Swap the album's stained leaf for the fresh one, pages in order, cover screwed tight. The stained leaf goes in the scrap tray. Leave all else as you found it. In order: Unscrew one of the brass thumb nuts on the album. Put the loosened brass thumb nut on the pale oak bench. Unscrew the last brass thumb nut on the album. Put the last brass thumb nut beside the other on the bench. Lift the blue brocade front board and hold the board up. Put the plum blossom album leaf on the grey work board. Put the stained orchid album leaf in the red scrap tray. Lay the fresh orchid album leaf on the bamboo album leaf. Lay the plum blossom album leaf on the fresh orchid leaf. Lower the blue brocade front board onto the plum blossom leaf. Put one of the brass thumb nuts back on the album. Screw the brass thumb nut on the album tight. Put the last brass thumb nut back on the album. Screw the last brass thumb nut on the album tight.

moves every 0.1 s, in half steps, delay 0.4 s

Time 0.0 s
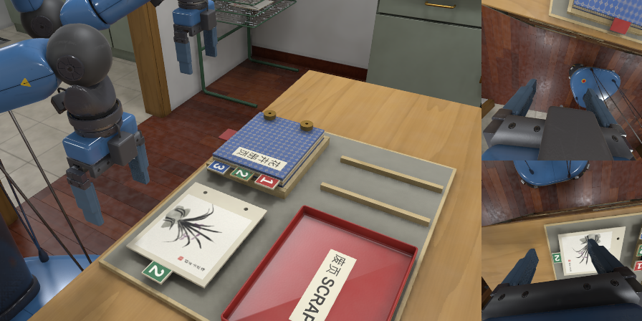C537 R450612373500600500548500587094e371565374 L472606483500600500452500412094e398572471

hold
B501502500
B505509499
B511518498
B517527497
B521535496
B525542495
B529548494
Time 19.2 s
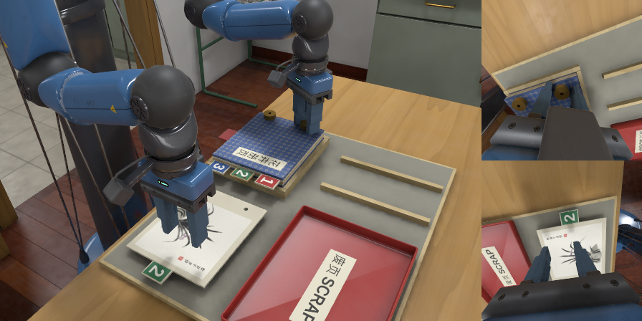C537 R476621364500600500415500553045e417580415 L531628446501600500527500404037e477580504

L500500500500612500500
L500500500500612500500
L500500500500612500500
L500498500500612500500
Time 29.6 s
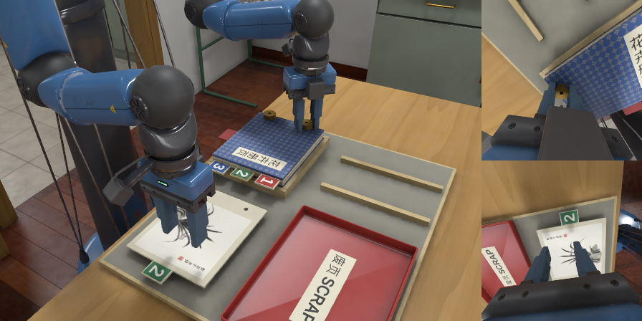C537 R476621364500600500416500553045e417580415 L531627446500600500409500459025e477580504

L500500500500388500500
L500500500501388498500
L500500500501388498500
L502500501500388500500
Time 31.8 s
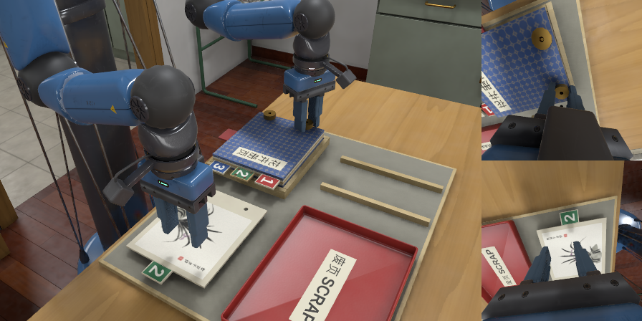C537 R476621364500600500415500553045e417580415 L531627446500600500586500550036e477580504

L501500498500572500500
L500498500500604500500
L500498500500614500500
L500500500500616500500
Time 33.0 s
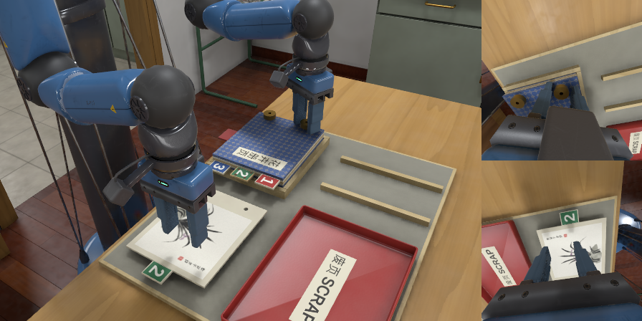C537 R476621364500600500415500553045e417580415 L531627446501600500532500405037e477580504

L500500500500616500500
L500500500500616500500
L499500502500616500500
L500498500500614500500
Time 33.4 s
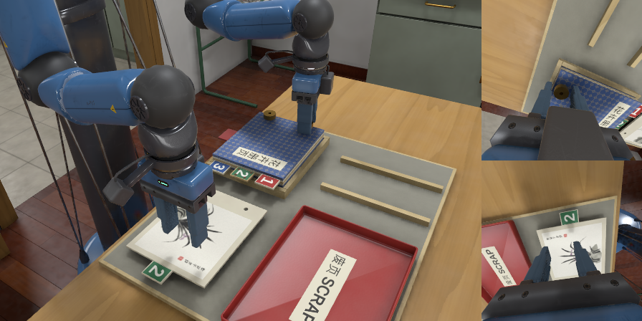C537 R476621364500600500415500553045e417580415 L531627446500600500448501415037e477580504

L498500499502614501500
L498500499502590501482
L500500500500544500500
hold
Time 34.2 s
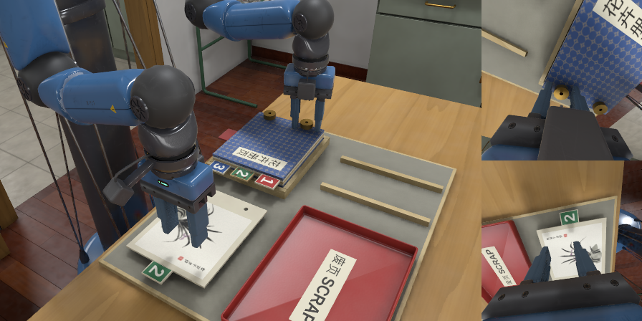C537 R476621364500600500415500553045e417580415 L531627446500600500403500526026e477580504

L500498500500428500504
L500498500500396500500
L500498500500386500500
L499498502500384500500
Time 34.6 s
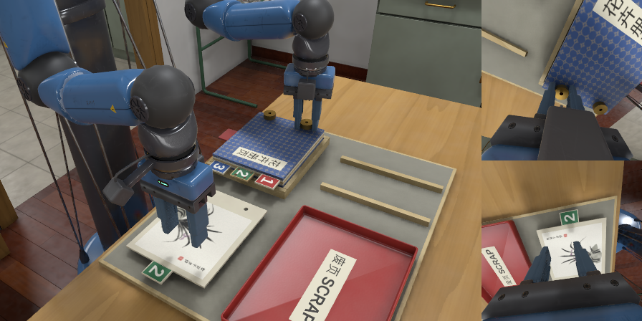C537 R476621364500600500415500553045e417580415 L531627446500600500402500518025e477580504

L499498502500384500500
L499498502500386500500
L498498499501386498500
L498498499501384498500
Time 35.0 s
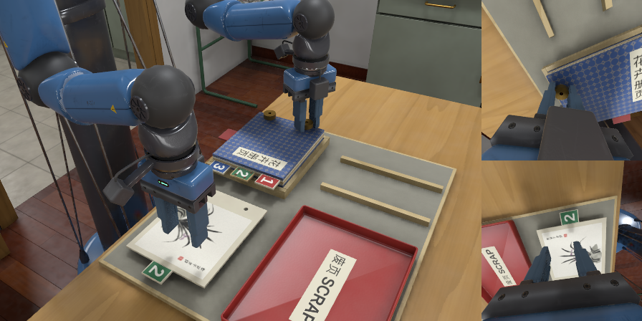C537 R476621364500600500415500553045e417580415 L531627446500600500420500440025e477580504

L500498500500384500500
L499498502500384500500
L500498500501384498500
L500498500501384498500
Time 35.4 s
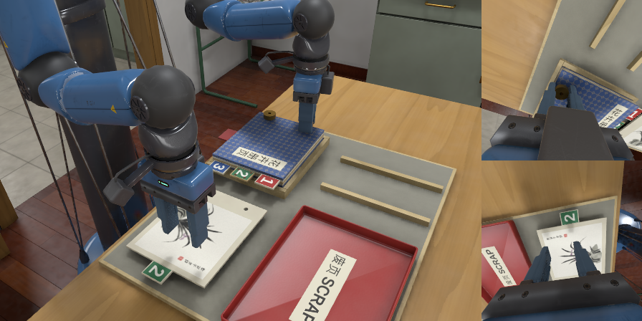C537 R476621364500600500415500553045e417580415 L531627446500600501494501400025e477580504

L500498500499386497500
L500498500498386499500
L500498500500384500500
L500498500501384498500
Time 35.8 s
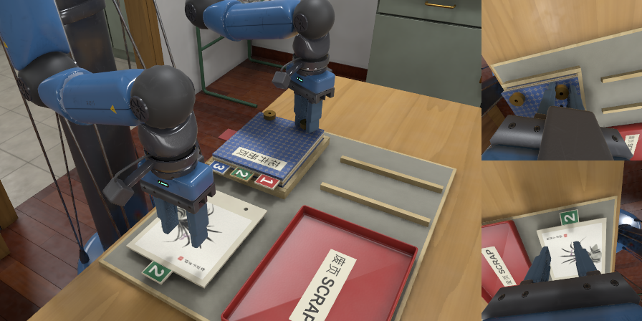C537 R476621364500600500415500553045e417580415 L531627446500600501573500432025e477580503

L500494500501384498500
L500494500500410500500
L500496500498458499500
hold
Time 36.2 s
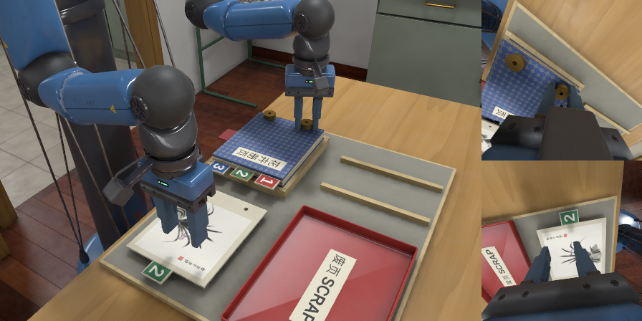C537 R476621364500600500415500553045e417580415 L531627446500600501599500512025e477580503

L500500500500500500500
hold
hold
L500492500500522500500
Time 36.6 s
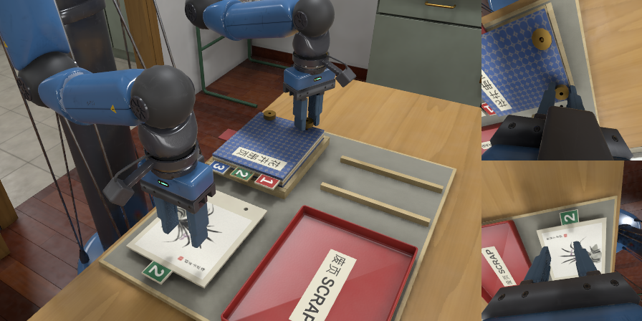C537 R476621364500600500415500553045e417580415 L531626446500600500587500550025e477580504

L501484503500548500500
L510484514500574500500
L522486527500592500500
L532492540500600500500
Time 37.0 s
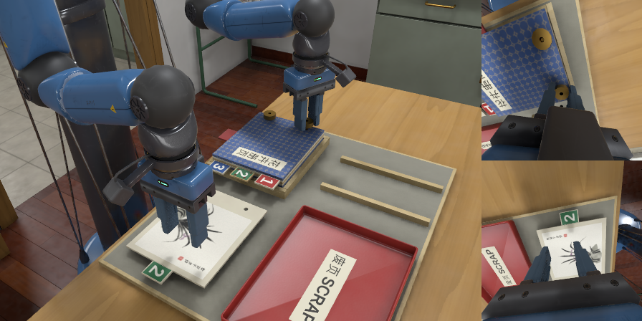C537 R476621364500600500415500553045e417580415 L531626446500600500590500544025e477580503

L540498547502602501500
L543500550502602501500
L543500550500600500500
L539506549500602500500
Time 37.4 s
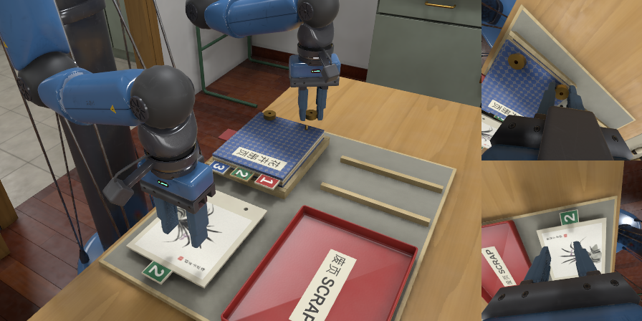C537 R476621364500600500415500553045e417580415 L536623451500600500598500481025e478580504

L535512543501604498500
L526526533501606498500
L518542521502606501500
L508554512502602501500
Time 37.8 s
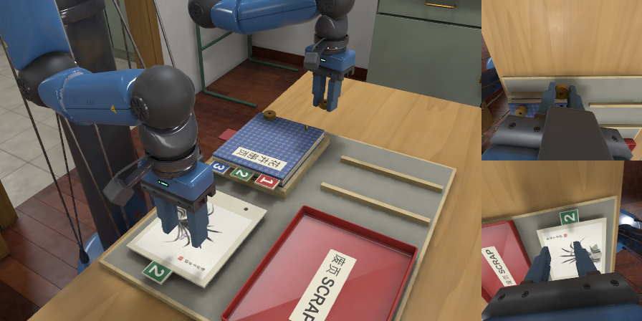C537 R476621364500600500415500553045e417580415 L545624462500600500558500419025e479580505

L503558503500596500500
L500548500500568500500
L498530499500534500500
L498514499
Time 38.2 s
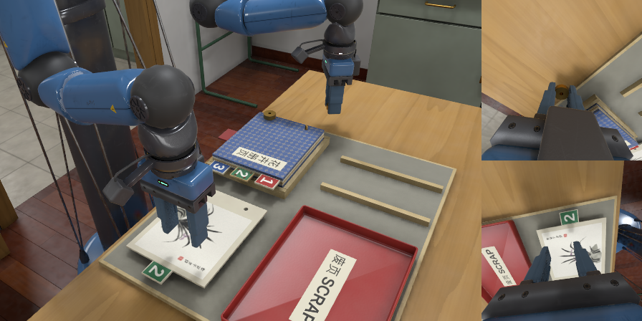C537 R476621364500600500416500553045e417580415 L549632468500600501483501401025e479580506

L500506500498502499521
L500502500
L500500500500500500500
hold
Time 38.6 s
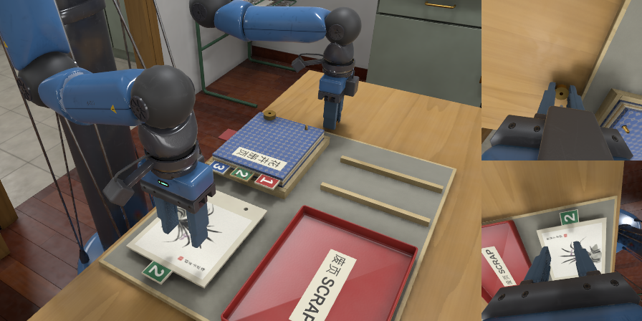C537 R476621364500600500415500553045e417580415 L549640468500600501452500412025e479580506

hold
hold
hold
hold
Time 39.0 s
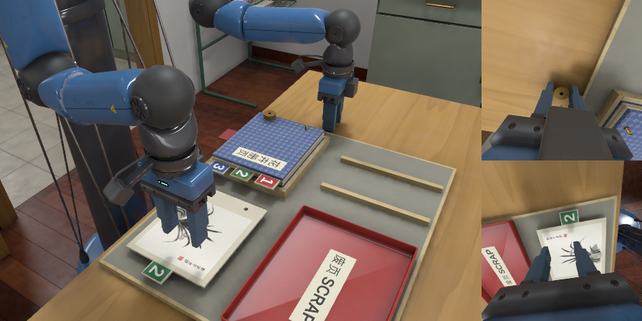C537 R476621364500600500415500553045e417580415 L549640468500600500452500412046e479580506

L500486500500524500500
L500468500500550500500
L500452500500578500500
L497442501500598500500
L496440500500606500500
L490444498500610500500
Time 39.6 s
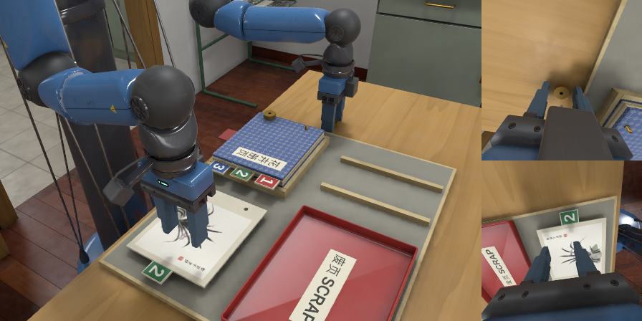C537 R476621364500600500415500553045e417580415 L549638467500600500441500419046e479580506

L477458494502610501500
L461474490502608501500
L447488487500608500500
L440496484500610500500
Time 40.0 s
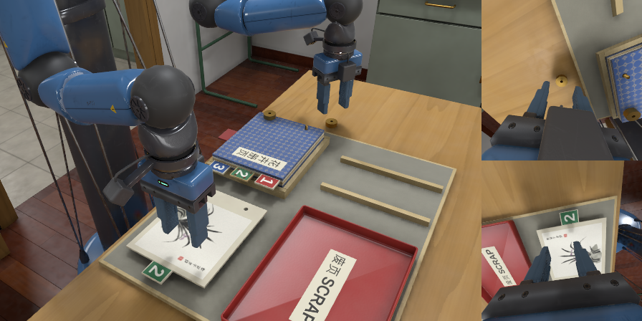C537 R476621364500600500415500553045e417580415 L549626468500600500402500479046e479580506

L437500485500610500500
L437500485500608500500
L438500483499608502500
L438500483501608503500
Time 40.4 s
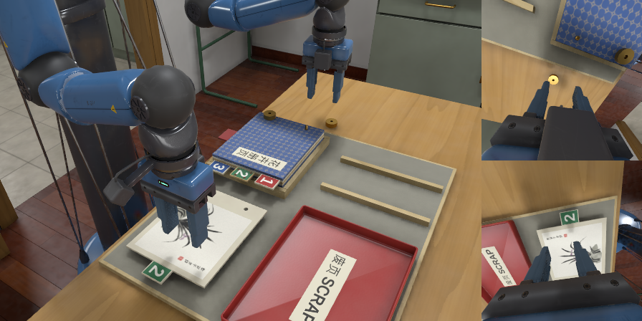C537 R476621364500600500415500553045e417580415 L539621465500600500418500558046e473580509

L437498485502608501500
L439498486500606500500
L451500488499586502500
L465500491499562502500
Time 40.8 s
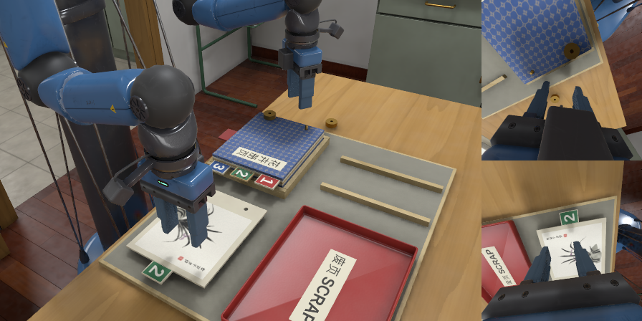C537 R476621364500600500415500553045e417580415 L525621461500600500488500599046e467580514

L481500495499534502500
hold
hold
hold
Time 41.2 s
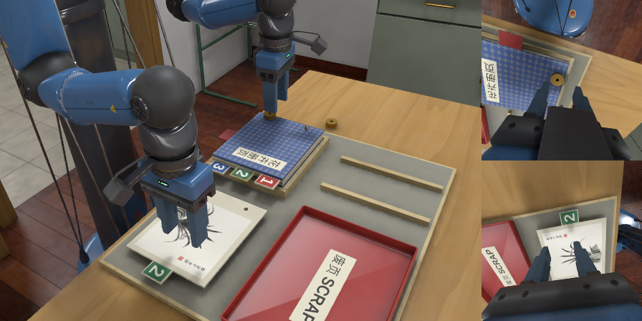C537 R476621364500600500415500553045e417580415 L514621459501600501555499583046e464580519

L500514500
L500528500
L500532500
L500526500
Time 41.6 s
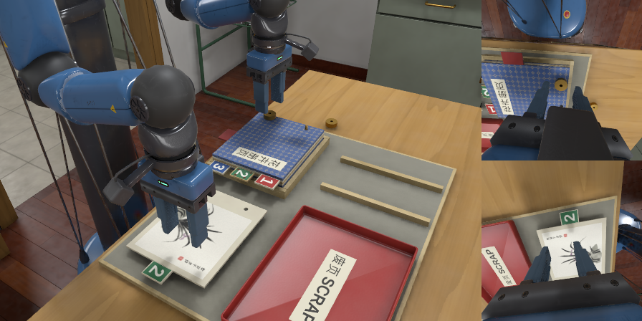C537 R476621364500600500415500553045e417580415 L512621458500600500563500578046e464580519

L500516500
L498508499
hold
hold
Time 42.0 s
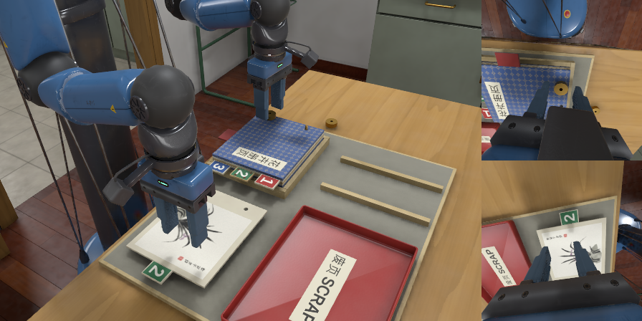C537 R476621364500600500415500553045e417580415 L512626458500600501563500578046e463579520

L500498500500500500460
L502498501500500500460
L502500501498500499460
L500500500
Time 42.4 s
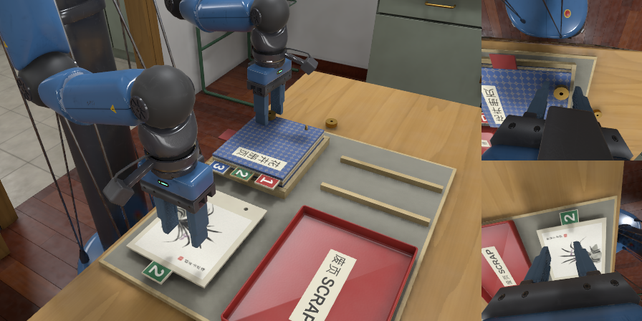C537 R476621364500600500415500553045e417580415 L512628458500600501563500578046e463579520

L498500499500500500460
hold
hold
hold
hold
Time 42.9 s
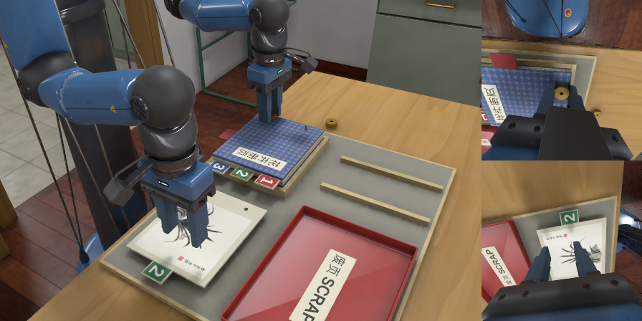C537 R476621364500600500415500553045e417580415 L512628458500600500563500578027e463579520

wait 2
L500500500500450500500
L500500500500400500500
L500500500500382500500
L500500500500382500500
L500500500500382500500
L500500500500382500500
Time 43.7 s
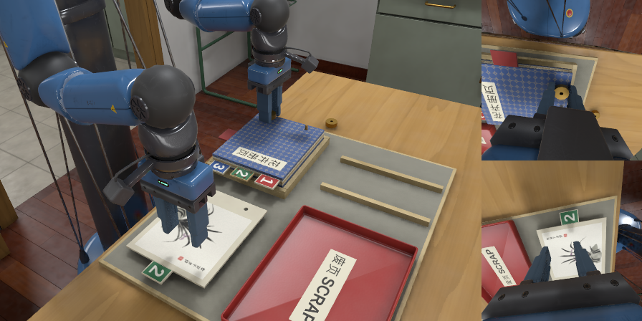C537 R476621364500600500416500553045e417580415 L512628458500600500541500591027e463579520

L500498500500380500500
L500498500500380500500
L500498500500382500500
L500498500500382500500
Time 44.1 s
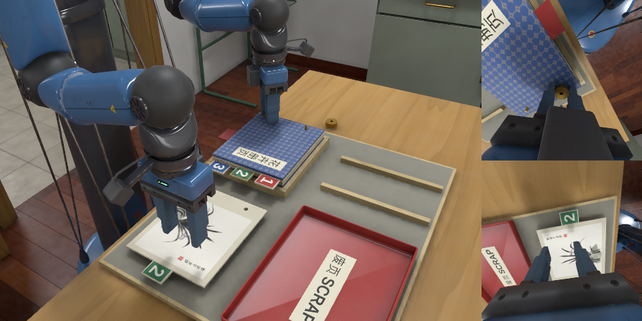C537 R476621364500600500416500553045e417580415 L512628458500600500455500589027e463579520

L500500500500382500500
L500500500500382500500
L500500500500380500500
L500500500500382500500
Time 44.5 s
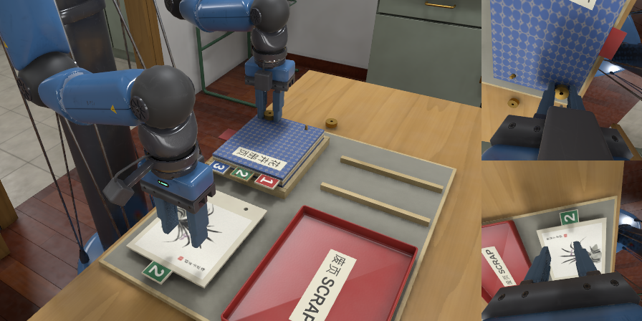C537 R476621364500600500415500553045e417580415 L512628458500600500402500520027e463579520

L500498500500382500500
L500498500500382500500
L500500500500380500500
L500500500500380500500
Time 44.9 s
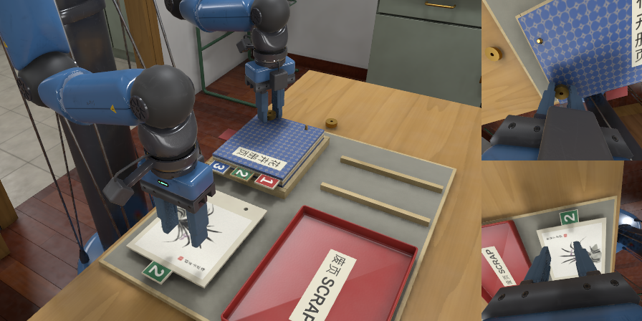C537 R476621364500600500415500553045e417580415 L512628458500600500423500436027e463579520

L500500500500382500500
L500500500500382500500
L498500499500382500500
L498498499500382500500
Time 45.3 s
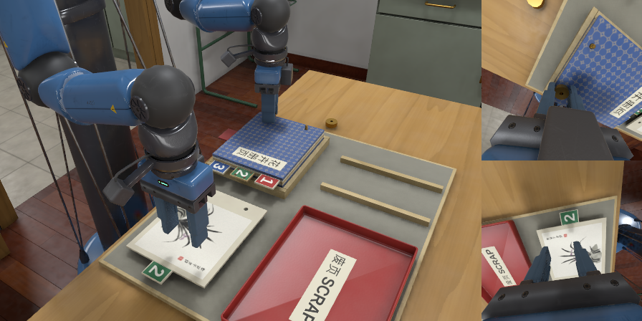C537 R476621364500600500415500553045e417580415 L512628458500600500502500400027e463579520

L500498500500382500500
L500498500500380500500
L500500500500380500500
L500500500500390500500
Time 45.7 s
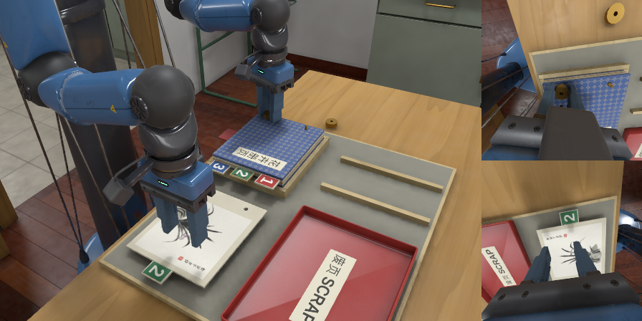C537 R476621364500600500415500553045e417580415 L512628458500600500579500439027e463579520

L500500500500432500500
L500500500500476500500
hold
hold
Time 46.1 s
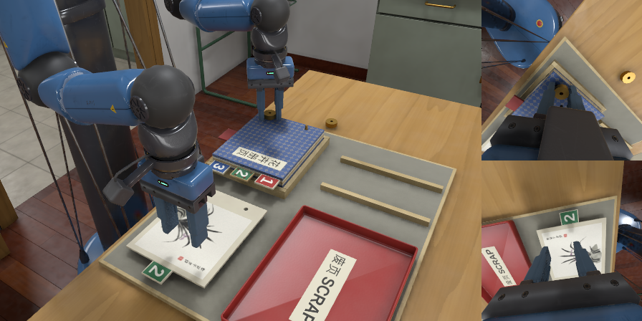C537 R476621364500600500415500553045e417580415 L512628458500600500597500524027e463579520

L500500500500500500510
hold
hold
hold
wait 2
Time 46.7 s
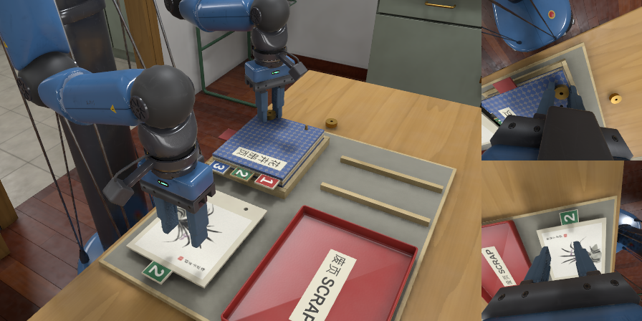C537 R476621364500600500415500553045e417580415 L512628458500600500590500543027e463579520

L500498500500508500500
L500498500500548500500
L500500500500590500500
L500500500500608500500
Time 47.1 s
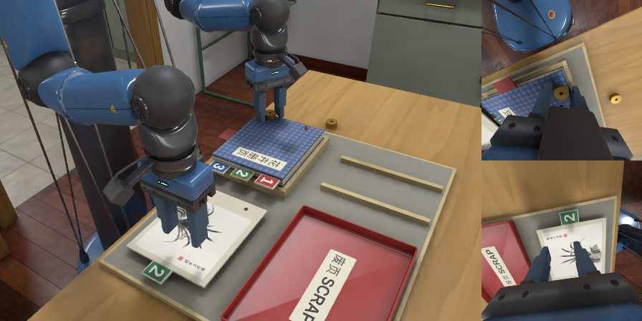C537 R476621364500600500415500553045e417580415 L512628458500600500590500543037e463579520

L500500500500612500500
L500500500500612500500
L500500500500612500500
L500498500500612500500
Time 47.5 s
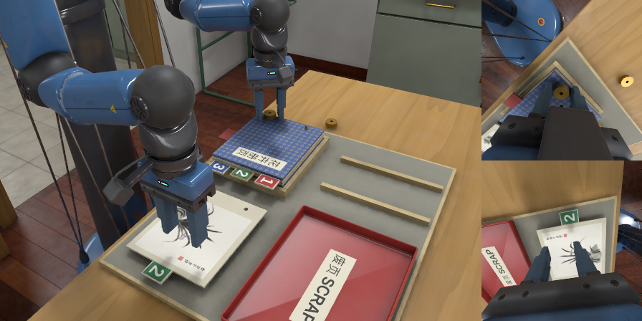C537 R476621364500600500415500553045e417580415 L512628458500600500599500488037e463579520

L500498500500612500500
L500500500500612500500
L500500500500612500500
L500500500500612500500
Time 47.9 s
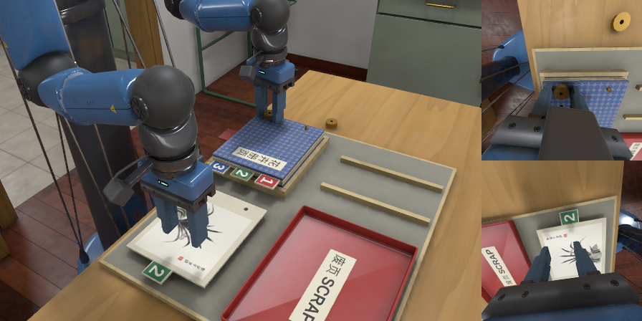C537 R476621364500600500415500553045e417580415 L512628458500600500557500418037e463579520

L498500499500612500500
L498500499500612500500
L499500502500612500500
L499498502500612500500
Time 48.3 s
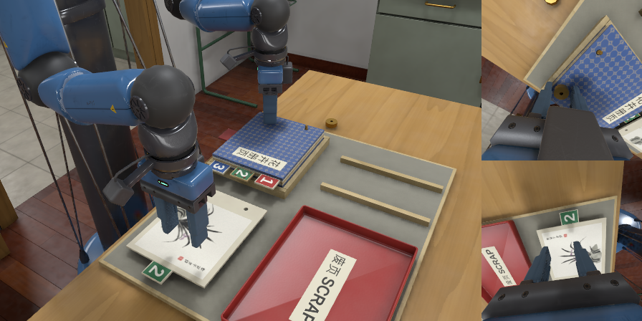C537 R476621364500600500415500553045e417580415 L512628458500600500475500403037e463579520

L500498500500612500500
L500500500500614500500
L500500500500614500500
L500500500501612498500
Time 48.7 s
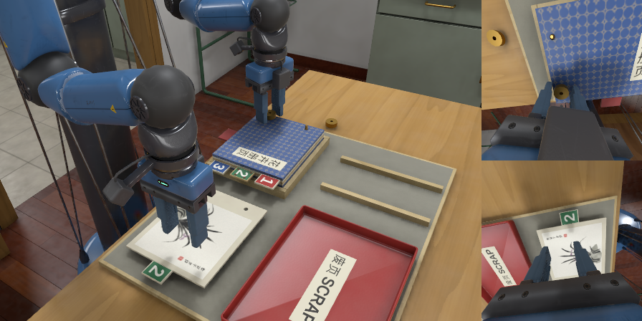C537 R476621364500600500415500553045e417580415 L512628458500600500411500454037e463579520

L500500500501612498500
L500500500500612500500
L500500500500612500500
L500500500500612500500
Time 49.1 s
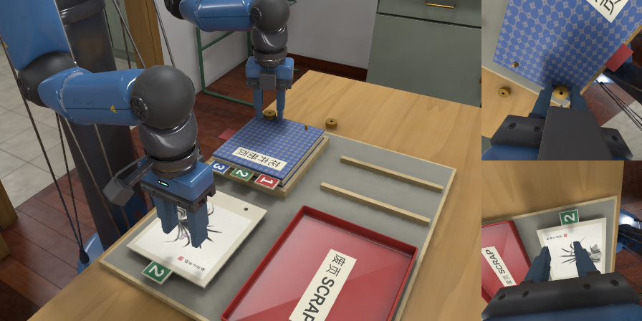C537 R476621364500600500415500553045e417580415 L512628458500600500407500537037e463579520

L500498500500604500482
L500498500500566500500
hold
hold
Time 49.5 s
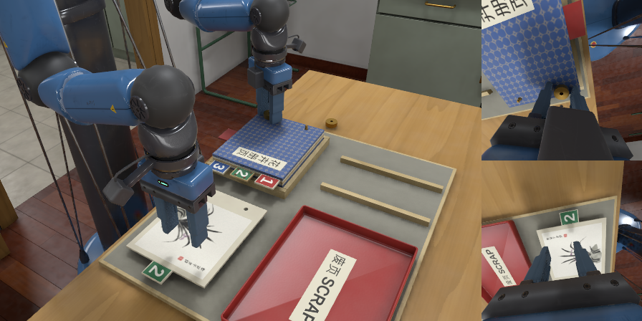C537 R476621364500600500415500553045e417580415 L512628458500600500467500594037e463579520

hold
L500500500500500500500
L500500500500492500500
L500500500500454500500
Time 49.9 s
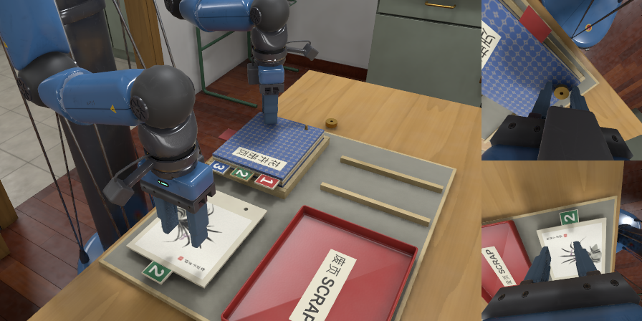C537 R476621364500600500415500553045e417580415 L512628458500600500495500600027e463579520

L500500500500410500500
L500500500500392500500
L500500500500388500500
L500500500500388500504
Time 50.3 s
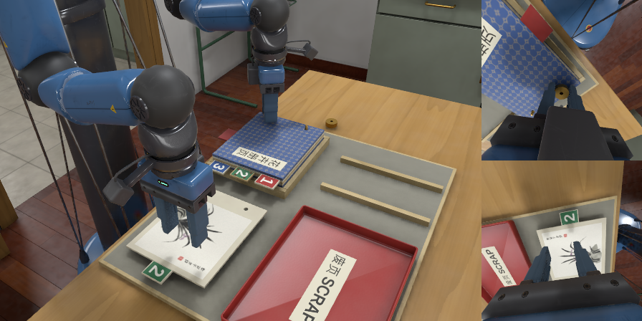C537 R476621364500600500415500553045e417580415 L512628458500600500481500598026e463579520

L500500500500388500500
L500500500500386500500
L500500500500388500500
L500500500500388500500
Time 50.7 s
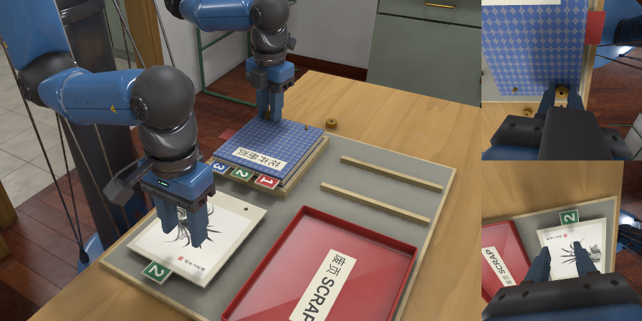C537 R476621364500600500415500553045e417580415 L512628458500600500414500552025e463579520

L500500500500388500500
L500500500500388500500
L500500500500388500500
L500500500500386500500
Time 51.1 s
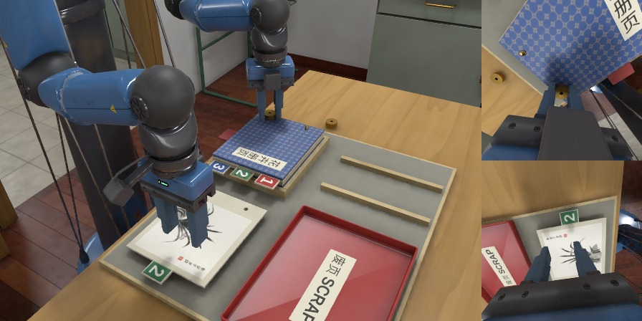C537 R476621364500600500415500553045e417580415 L512627458500600500405500469025e463579520

L500500500500386500500
L500500500500388500500
L500500500500388500500
L500500500500388500500
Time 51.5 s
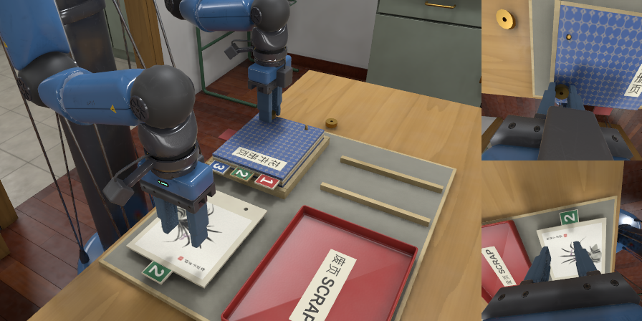C537 R476621364500600500415500553045e417580415 L512627458500600500460500408025e463579520

L500500500500388500500
L500500500500388500500
L500500500500386500500
L500500500500386500500
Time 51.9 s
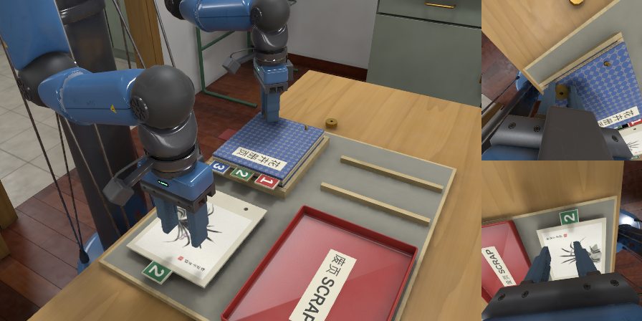C537 R476621364500600500415500553045e417580415 L512627458500600500543500410025e463579520

L500500500500388500500
L500500500500388500500
L500500500500396500500
L500500500500436500500
